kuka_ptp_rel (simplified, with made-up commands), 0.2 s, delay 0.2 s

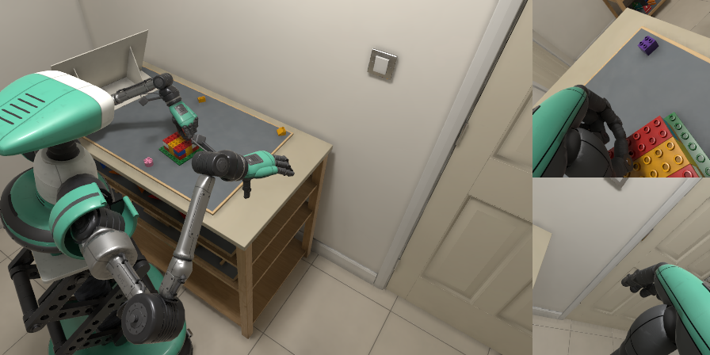R joints 136 92 -83 122 -96 79 -149, 469 -356 330, 27 0 -96, 96 1 27, 96, tips 15 -12 123, 21 106 124, 4 106 125, -13 107 122, -28 104 102. L joints 53 52 -30 109 92 -85 -39, 480 171 84, 0 -2 -100, -17 98 -2, 0, tips 18 -40 106, 20 -51 108, 7 -44 71, -10 -40 63, -21 -39 57. Torso joints 173. Base. Camera 64 -912 1071, 41 55 -73, 82 -58 2

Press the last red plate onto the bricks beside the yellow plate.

L: PTP_REL {A1 -0.93, A2 0.19, A3 -0.05, A4 0.01, A5 -0.30, A6 0.69, A7 -0.60}
